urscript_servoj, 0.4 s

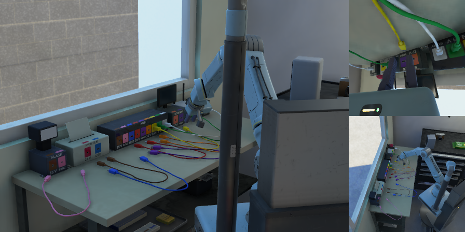R joints -3 40 10 93 -3 15 -17, 707 128 57, 54 20 -82, -35 94 0, 22. Torso joints 403. Base. Camera -1134 526 651, 94 -17 -29, -18 -98 1
servoj([-0.0445, 0.6919, 0.1807, 1.6284, -0.0477, 0.2637, -0.2970])
rq_move(175)
set_torso([0.403])
set_base([0.000, 0.000, 0.0000])

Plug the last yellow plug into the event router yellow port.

servoj([-0.0746, 0.7483, 0.1507, 1.5787, -0.0523, 0.2689, -0.2812])
set_base([0.000, 0.000, 0.0004])
